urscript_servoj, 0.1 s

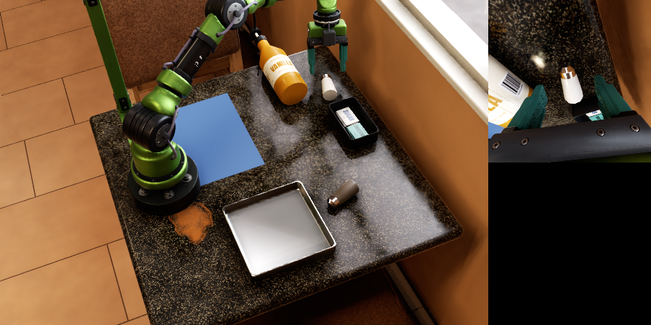R joints -33 61 -23 51 -24 98 96, 512 166 807, -10 -29 -95, 95 -31 0, 72. Camera -68 -955 1928, 18 62 -77, 93 -35 -7
servoj([-0.5763, 1.0611, -0.3969, 0.8937, -0.4224, 1.7066, 1.6801])
rq_move(60)

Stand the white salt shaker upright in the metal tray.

servoj([-0.5746, 1.0621, -0.3863, 0.9669, -0.3884, 1.6022, 1.7084])
